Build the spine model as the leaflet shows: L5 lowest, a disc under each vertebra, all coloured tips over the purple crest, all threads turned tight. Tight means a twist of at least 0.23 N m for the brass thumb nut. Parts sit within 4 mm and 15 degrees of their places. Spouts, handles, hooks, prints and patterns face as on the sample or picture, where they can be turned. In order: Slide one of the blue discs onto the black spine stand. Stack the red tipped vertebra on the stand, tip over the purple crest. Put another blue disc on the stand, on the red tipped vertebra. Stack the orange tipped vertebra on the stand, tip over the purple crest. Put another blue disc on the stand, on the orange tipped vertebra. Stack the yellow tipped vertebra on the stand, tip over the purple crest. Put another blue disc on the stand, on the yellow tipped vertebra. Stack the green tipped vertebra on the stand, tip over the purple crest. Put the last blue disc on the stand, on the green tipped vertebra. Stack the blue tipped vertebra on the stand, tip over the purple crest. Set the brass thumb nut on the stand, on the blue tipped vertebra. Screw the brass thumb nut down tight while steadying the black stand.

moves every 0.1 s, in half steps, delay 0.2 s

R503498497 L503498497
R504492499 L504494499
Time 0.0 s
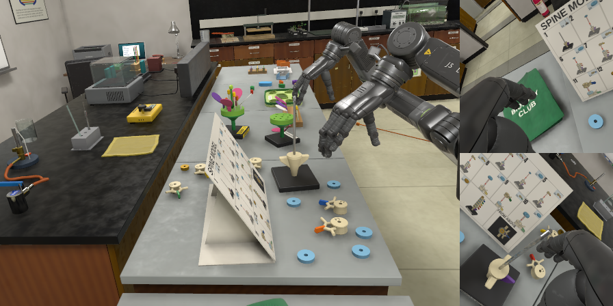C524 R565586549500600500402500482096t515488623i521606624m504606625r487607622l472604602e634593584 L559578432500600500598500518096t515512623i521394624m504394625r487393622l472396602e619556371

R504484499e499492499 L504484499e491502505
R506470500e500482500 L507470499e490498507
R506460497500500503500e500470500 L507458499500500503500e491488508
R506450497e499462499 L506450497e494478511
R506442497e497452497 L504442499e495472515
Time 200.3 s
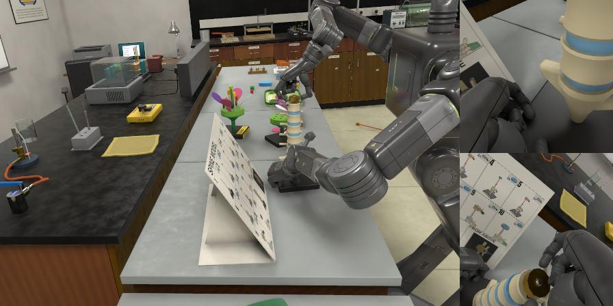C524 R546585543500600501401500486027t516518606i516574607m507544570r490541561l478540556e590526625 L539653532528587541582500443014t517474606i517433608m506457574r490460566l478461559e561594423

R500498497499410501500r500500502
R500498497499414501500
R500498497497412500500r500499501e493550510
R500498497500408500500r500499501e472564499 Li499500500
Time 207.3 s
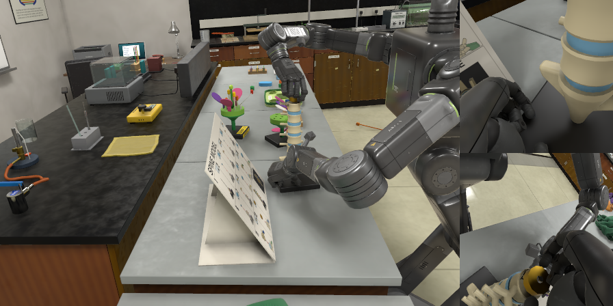C524 R546585543500600499543499410021t517521606i517572607m507543574r490540566l479539560e581545622 L539653532528587541582500443020t516480606i517432608m506457574r490460566l478461559e561593423

R501498499500516500500t501502500i500501500
R500498500500534500500t500499499i500499499e522492518 Lt500504500
R500498500500560500500t500504499i501494498m500500498r500500498l500501498
R500498500500588500500t500506498i501491497m500500497r500500497l501500497
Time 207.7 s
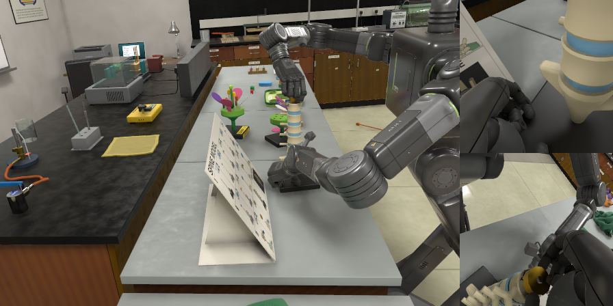C524 R546585543500600500535500406017t517524607i517570608m507543574r490540566l479539560e583545624 L539653532528587541582500443020t517480606i517432608m506457574r490460566l478461559e561593423

R500498500500602500500t501507498m500500497r500500497l501500497e561472539 Lt501503500
R501498501499598501500t501508498i502491497m500500497r500500497l501500497e554456526 Lt502503500
R500498500499592501500t501509497i502490496m500500497r500500497 Lt503502500
R501498499500590500500m500500497r500500497l500500498
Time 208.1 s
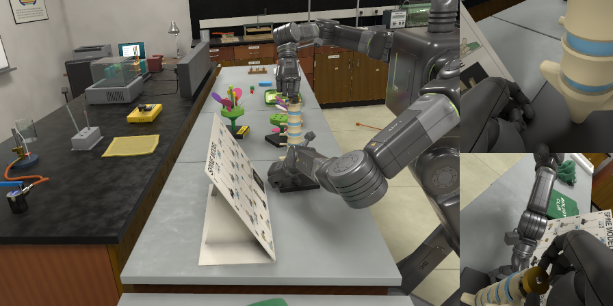C524 R546585543500600500475500403015t517525606i517567607m507544571r490540563l479539556e594539631 L539653532528587541582500443023t517482606i517432608m506457574r490460566l478461559e561593423

R501498499500590500500t501512496i502488495m500500497r500500497l500500498 Lt499496500
R500498497500590500500m500500497l500500498e489462485 Lt498493500i499498502
R500498497500590500500 Lt498493500
R500498497500592500500m500500497r500501498l500501498e456452453
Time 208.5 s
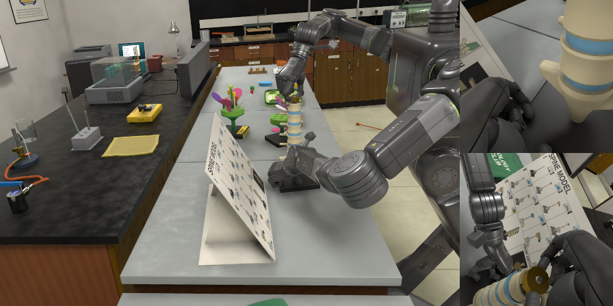C524 R546585544500600500423500436015t517525606i518567607m507544567r490540559l479539554e596532631 L539653532528587541582500443022t519481607i517431607m506457574r490460566l478461559e561594423

R500500497500600500500 Lt499496500
R497500497501610499500e427442413 Li500499502
R497500497501614499500i501488495m500501499r499501499l500501499 Lt499497499
R497500497501618499500e426454388 Lt499497499
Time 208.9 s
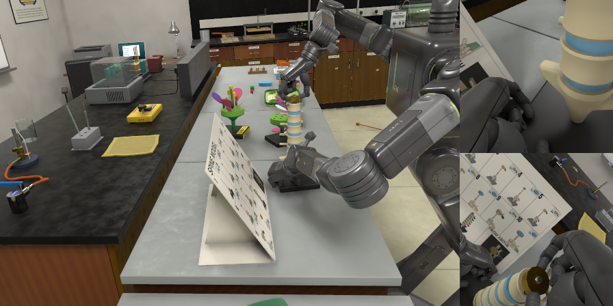C524 R547585544500600499400500498015t516525607i518567608m507544563r490540557l479540552e585522619 L539653532528587541582500443016t518475607i517431608m506457574r490460566l478461559e561594423

R497498497503602500500 Lt499499500i499500501
R497500497503578500500t503512495r500502499l500501500e462474424 Lt500501501
R497500497501548499500
Li499501500
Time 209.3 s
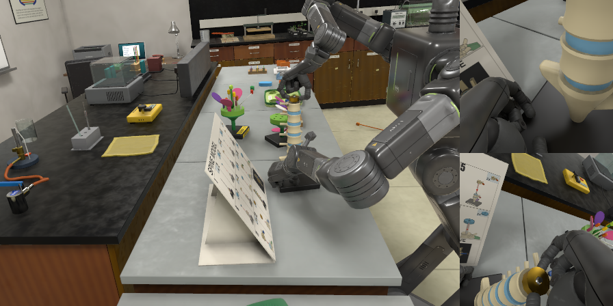C524 R547585543499600500425500566016t515525607i517567608m507545563r490541556l478541551e574515601 L539653532528587541582501443014t517473606i517431608m506457574r490460566l478461559e561593423

Lt500502500i500501500
hold
hold
Rt502508497i501492497 Li500501500
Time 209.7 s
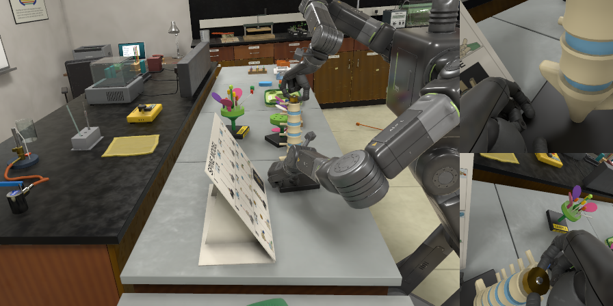C524 R547585543500600500435500576016t515525607i517567608m507545563r490543556l478542551e573514598 L539653532528587541582501443015t517474606i517431608m506457574r490460566l478461559e561593423

R493500498501498499500t500502499i500498499
R493500498501490499500t500499500i500501500e505496506 Li500502500
R494500500500476500500t500498500i500502500
R497500500499450499500t501498500i500502500 Lt500502500
R499500501500426497500t501498500i500503500 Lt500502501
R500500503501406499500t499495500i499506500m500499503r500499502l500499501e549528585
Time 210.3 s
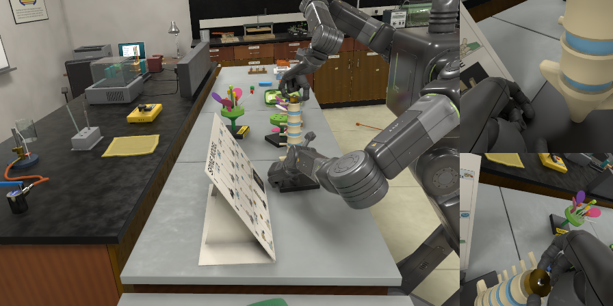C524 R546585543499600500427499568019t515523607i517569608m507545563r490543556l478542551e576514602 L539653532528587541582500443015t517474606i517431608m506457574r490460566l478461559e561594423

R503500503501396499500t499495500m500499506r500497503l501498505
R504500502501390499500t499496499m500500506r500498506l500499503
R503498500500392500500t501499499m500500506r500499504l501499505e569558589
R501498499499398501500t501502500m500500506l501499504 Lt499500501
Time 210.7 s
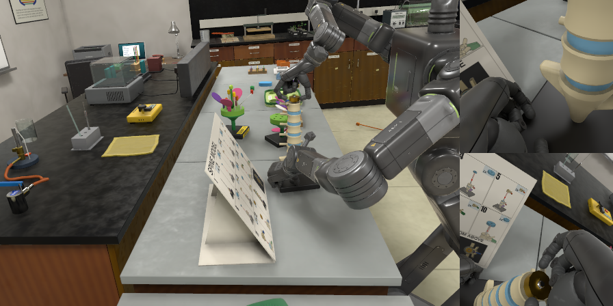C524 R546585543501600500400501500027t515517607i516575608m507544568r490540559l478540554e586522620 L539653532528587541582500443015t518475606i517433608m506457574r490460566l478461559e561594423

R500498497500402500500t501502500r500500502
R500498497500408500500r500500502l500499502
R500498497499412501500r500500502e518528519
R500498497497412500500r500500502l500500501e498540510
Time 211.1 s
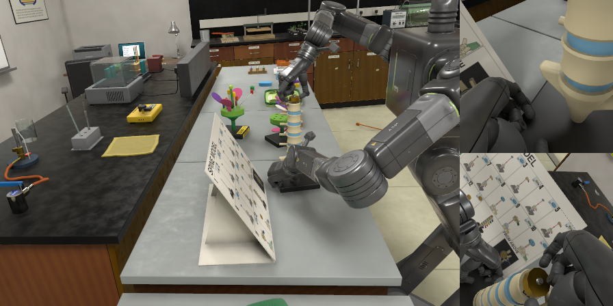C524 R546585543500600501418501443025t516519607i516575608m507544574r490540563l479539558e596531630 L539653532528587541582500443015t518475607i517433608m506457574r490460566l478461559e561593423

R500498497500408500500r500500502e475560499
R501498499500402500500r500500502 Li499500500
R503498497500398500500 Lt498500500
R504498496500396500500
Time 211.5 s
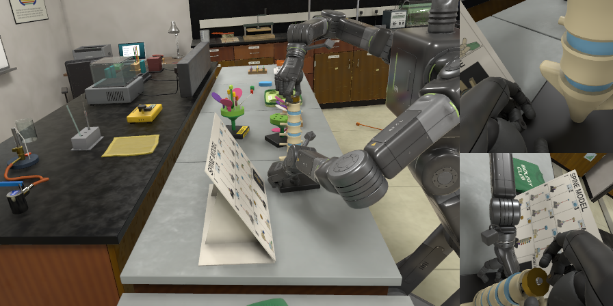C524 R546585543500600501476501403025t516519607i516575608m507544574r490540565l478539559e592541631 L539653532529587541582500443015t518475607i517433608m506457574r490460566l478461559e561594423

R503498494500410500500 Lt498499500
R502498496499432501500 Li499499500
R503498497500462500500
R503498500500484500500
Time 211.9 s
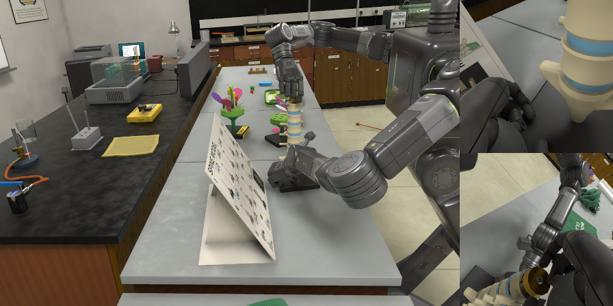C524 R546585543500600500532500405025t516519607i516575608m507544574r490540566l478539559e582545623 L539653532529587541582500443015t517475606i517432608m506457574r490460566l478461559e561594423

hold
hold
hold
R501500499500502500500t501504500i501495500 Li500500501
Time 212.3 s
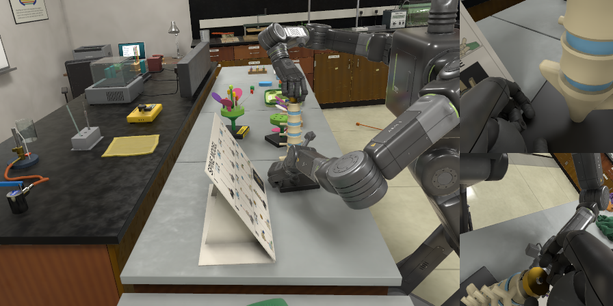C524 R546585543500600500543500410025t516519607i516575608m507544574r490540566l478539559e580546622 L539653532529587541582500443015t517474606i517432607m506457574r490460566l478461559e561594423

R501500499500504500500
R501498499500506500500i501495500
R501498499501510501500t500502500i500495500
R501498499501526501500i501495500e519488515 Lt498500501
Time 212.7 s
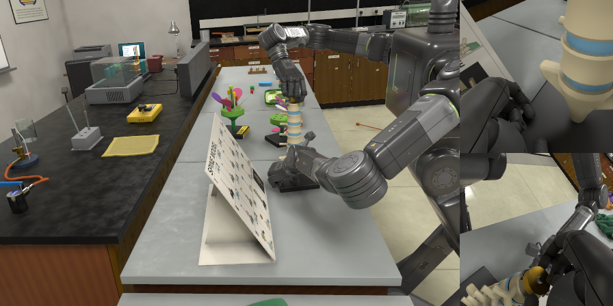C524 R546585543500600500541499409019t517522607i517570608m507544574r490540566l478539559e581546622 L539653532528587541582500443015t517474606i517432608m506457574r490460566l478461559e561594423

R501498499500548500500i500498499
R501498501500576500500t500505498i501495497m500500498r500500498l501500498
R500498503500598500500t501510496i501491495m500500497r500500497
R501496501500602500500t501510497i501490496m500500497r500500497l501500497e556462530
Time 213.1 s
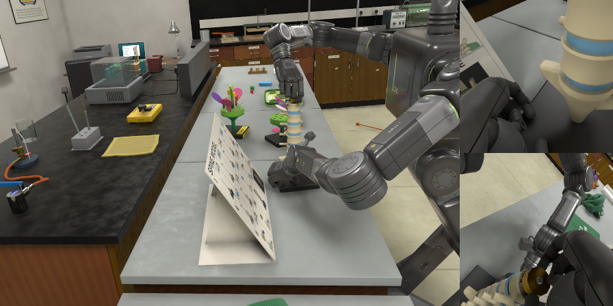C524 R546585543500600500510500400017t517524606i517567608m507544573r490540566l479539559e587544627 L539653532528587541582500443015t517474607i517432608m506457574r490460566l478461559e561594423

R500496500499596501500t501511497i502488496m500500497r500500497
R501496499499590501500m500500497r500500497l500500498
R501498499499588501500t501512496i502488495m500500497r500500497l500500498 Lt498501500
R500498497500590500500m500500497r500500497l500501498e495462488 Li499501500
